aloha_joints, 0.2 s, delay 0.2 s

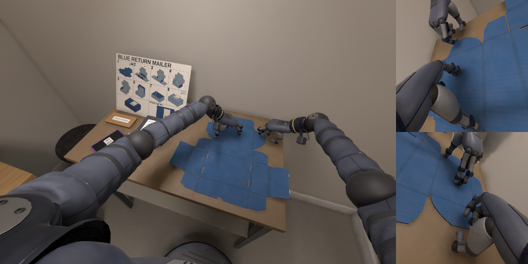R joints 63 17 -60 29 106 -62 -81, 683 -149 12, 5 13 -99, 30 94 14, 18, tips 17 24 106, 17 70 107, 6 43 74, -10 40 66, -22 40 59. L joints 55 13 -53 54 71 -57 -42, 653 34 15, 3 -2 -100, -43 90 -3, 96, tips 15 12 123, 24 -106 124, 7 -108 125, -10 -40 66, -21 -39 60. Torso joints 725. Base. Head 17 49. Camera 122 24 614, 63 19 -75, 30 -96 0
[0.954, 0.218, -0.932, 0.934, 1.240, -0.997, -0.738, 1.00, 0.015, 0.012, 0.123, 0.024, -0.106, 0.124, 0.007, -0.108, 0.125, -0.010, -0.040, 0.066, -0.021, -0.039, 0.060, 1.098, 0.301, -1.055, 0.507, 1.842, -1.086, -1.406, 0.19, 0.017, 0.024, 0.106, 0.017, 0.070, 0.107, 0.006, 0.043, 0.074, -0.010, 0.040, 0.066, -0.022, 0.040, 0.059, 0.725, 0.000, 0.000, 0.000, 0.301, 0.852]

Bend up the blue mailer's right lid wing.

[0.965, 0.167, -0.932, 0.806, 1.263, -0.996, -0.822, 1.00, 0.020, 0.008, 0.124, 0.024, -0.106, 0.124, 0.007, -0.109, 0.126, -0.010, -0.040, 0.066, -0.021, -0.039, 0.060, 1.124, 0.181, -1.025, 0.257, 1.857, -1.097, -1.535, 0.19, 0.017, 0.024, 0.106, 0.017, 0.070, 0.107, 0.006, 0.043, 0.074, -0.010, 0.040, 0.066, -0.021, 0.039, 0.060, 0.725, 0.000, 0.000, 0.000, 0.300, 0.851]
